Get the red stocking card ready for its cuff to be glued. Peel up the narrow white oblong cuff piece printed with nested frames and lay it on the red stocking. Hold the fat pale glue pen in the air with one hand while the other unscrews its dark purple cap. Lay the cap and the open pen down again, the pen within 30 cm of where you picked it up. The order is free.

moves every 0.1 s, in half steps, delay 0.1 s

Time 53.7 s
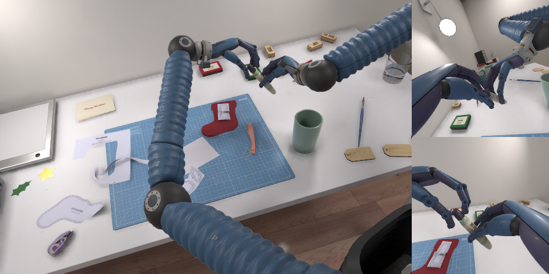C547 R529679468431568526525489596021t515525645i522562643m505561643r489559638e671603455 L517668470564576489432550447030t515481645i523437643m506436643r490436638e457674349

Rt501531496i499481492 Lt500492499i500506499
Lt500490499i500506499m500506499r500505500
Lt500501500i500502499m500502499r500506500
Lt500496501i499506498m500504498
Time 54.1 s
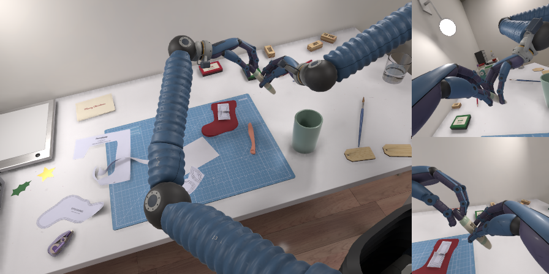C547 R529679468431568526525489596022t515525645i523562643m505561643r489559638e671603455 L517668470565576489432551447019t515475644i524442642m506441643r490443638e457674349

Lt501489500i498509496m500506497
Lt501483500i498509497
Lt501487500m500506498
Lt500493500i499507498r500502500
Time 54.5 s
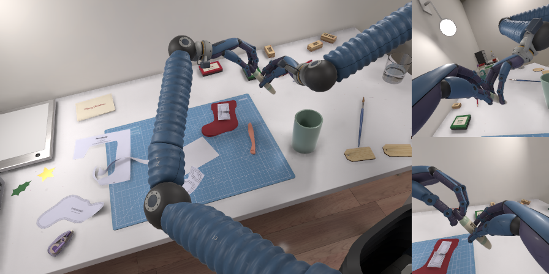C547 R529679468431568526525489596022t515525645i523562643m505561643r489559638e671603455 L517668470565576489432551447014t515471645i523443642m506441642r490447638e457674349

hold
hold
hold
hold
L501496496488486504500
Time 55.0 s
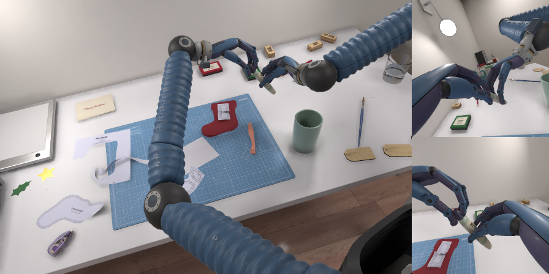C547 R529679468431568526525489596022t515525645i523562643m505561643r489559638e671603455 L517668470565575489432551447015t515473645i523443642m506442643r490449638e457674349

L501496496474468506500
L499494494458450507500t499492500e458462463
L501494496447438509500t500490499i498508497m500507497
R500494497 L501494496441432510500t500488499i498509497
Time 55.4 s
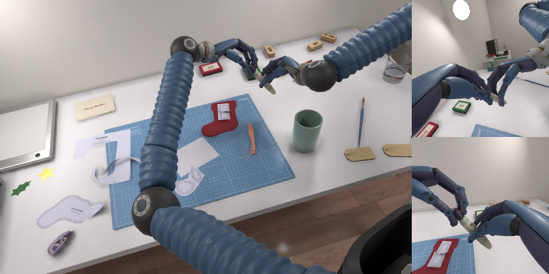C547 R529679468431568526525489596022t515525645i523561643m505561643r489559638e671603455 L517668470565576489452529417015t514473645i523444642m506442643r490449638e449666342

L502496497439428511500t500487499
L503496500439428511500m500508497e475390490
L503494500440430512500
L504494498439430514500
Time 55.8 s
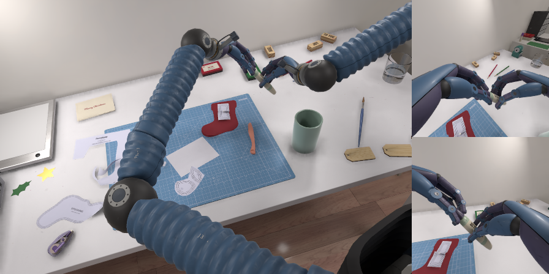C547 R529679468432568526525489596022t515525645i523562643m505561643r489558637e671603455 L518667470565575489500485401014t514472645i523444642m506441643r490449638e442644338

L504494498438428512500e521394529
L504494501438428512500
L504496501438430512500e548414553
L504496501438430512500
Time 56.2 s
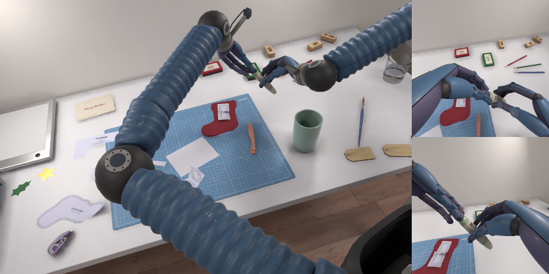C547 R529679468432568526525489596022t515525645i523561643m505561643r489559637e671603455 L518667471565575490549448430015t514472645i523444642m506441643r490449638e448624344

L502494501438430512500t502488499m500509496
Rt502531496m501490495r500499500 L503494500439430511500e571452569
L503496500439430511500
L501494498439430511500
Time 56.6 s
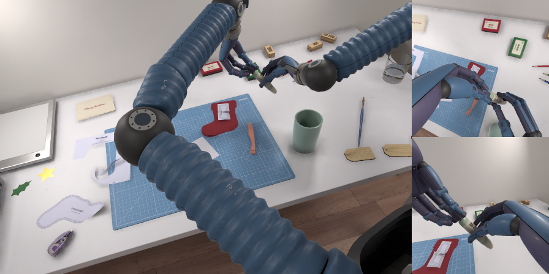C547 R529679468432568526525489596022t515525644i524561643m506561643r489560638e671602455 L518667471565576490575435489015t514472645i523444642m506441643r490449638e460612356

L500496500437430510500e583490573
L500496500437430510500
L500496500440434509500
L501498498451446507500e569522556
